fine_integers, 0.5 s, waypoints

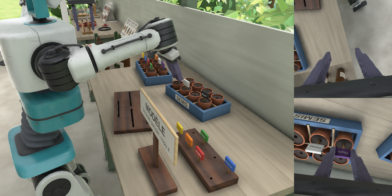R 634 -56 109, 42 -6 -90, 12 99 -1, 39. L 340 351 323, 0 -1 -100, -93 37 0, 65. Base. Camera -71 -824 563, 49 73 -49, 82 -57 -2
63398,-5563,10871,1571,26949,-448,3888,34000,35089,32284,17557,-26032,80,6488,0,0,0

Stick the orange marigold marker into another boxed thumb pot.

63404,-5586,11525,1567,26930,-438,4988,34034,35077,32286,17555,-26029,73,6488,-2,-2,-2
